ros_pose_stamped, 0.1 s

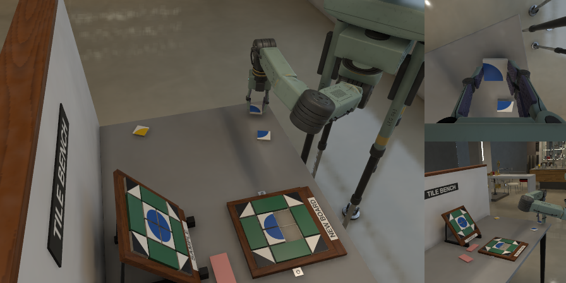R 346 -307 44, 1 -2 -100, -53 85 -2, 47. Base. Camera 1327 211 885, -58 -44 -69, -60 80 0
pose: {position: {x: 0.3461, y: -0.3070, z: 0.0437}, orientation: {x: -0.274, y: 0.962, z: -0.010, w: 0.001}}
gripper: {position: 0.0472}
base: {forward: 0.0000, left: 0.0000, turn_left: 0.000}

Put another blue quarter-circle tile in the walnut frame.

pose: {position: {x: 0.3764, y: -0.2815, z: 0.0635}, orientation: {x: -0.297, y: 0.954, z: -0.036, w: 0.009}}
gripper: {position: 0.0409}
base: {forward: -0.0001, left: -0.0002, turn_left: 0.000}
